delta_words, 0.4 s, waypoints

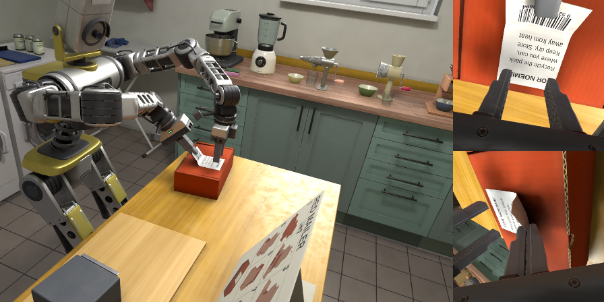R -56 542 1003, 68 74 1, -73 67 16, 0. L 27 540 987, -5 100 2, 22 -1 98, 40. Base. Camera 648, 5 47 88, 99 -10 0

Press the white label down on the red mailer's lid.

R up 1 away 1 tipaway 1 L left 8 down 24 tipaway 0 B500500500
